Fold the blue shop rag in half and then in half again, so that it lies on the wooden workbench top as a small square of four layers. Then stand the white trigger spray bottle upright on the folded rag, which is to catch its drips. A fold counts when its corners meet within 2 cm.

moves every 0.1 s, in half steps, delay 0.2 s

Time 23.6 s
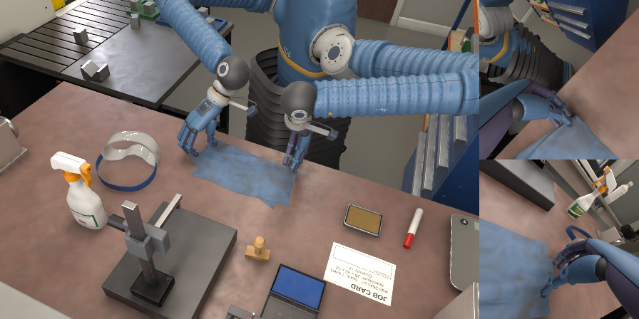C547 R485680437499600506417503444049t515510644i523573642m506574642r489574638e447614558 L548679422485594470459466415000t515469644i522457642m507457643r490459638e661599414

R499504498t500506501i500497500m500498500
R501510502t500497499i500502500
R503512503m500499500
R503510503
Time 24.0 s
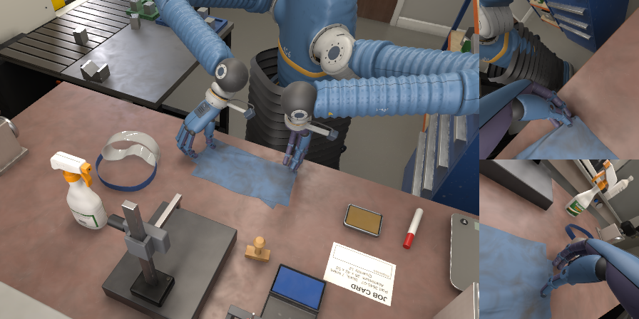C547 R485681436501600506415504447045t515512645i523572642m506573642r489574638e447615557 L548679422485594470459466415000t515469644i522457642m507457643r490459638e661599414

R501508502
R500504503
Ri500500501
hold
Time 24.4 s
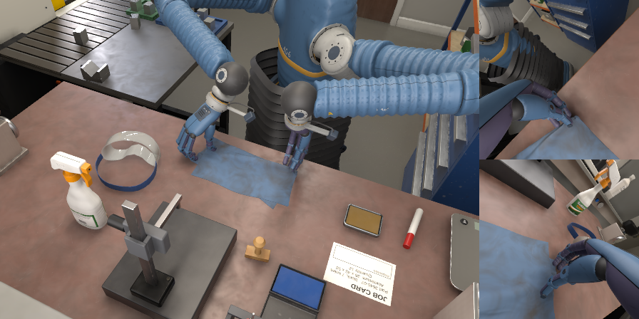C547 R485683436501600506415504447048t515510644i523573641m506573642r489574638e447616557 L548679422485594470459466415000t515469644i522457642m507457643r490459638e661599414

R501502502
hold
Rt500498500i501503501m500502500r500501500
R504504507501494502500t500494499i501508501m500506500r500505500
R506504510500488503500t500489498i501513501m500509500r500508500
R505504512500486500500t500485498i501517501m500510501r500510500
R505504512500488500500t500486497i501517500m500507500
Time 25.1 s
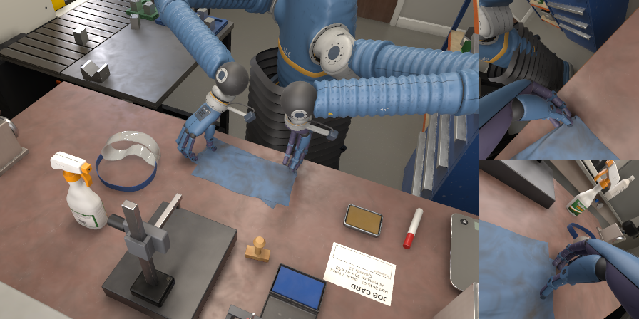C547 R485683437500600506416503446051t515508644i523573642m506575642r489576638e447616557 L548679422485594470459466415000t515469644i522457642m507457643r490459638e661599414

R503504510500490500500t500491498i501515500
R502504509500492500500t500501500i501511501
R502502509500494500500t500505502i500497501m500498500r500498500
R502502509502494499500t500511503i499490500m500496499r500494500e496516498
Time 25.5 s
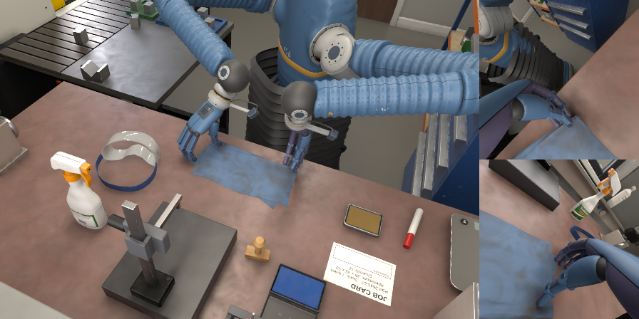C547 R486683438498600505421501438079t515493641i523588641m506585642r489585638e446616559 L548679422485594470459466415000t515469644i522457642m507457643r490459638e661599414

Rt500515503i499485499m500494499
Rt500513503
Rt500511502i500492500m500495500r500495500
Rt500507501m500496500r500494500
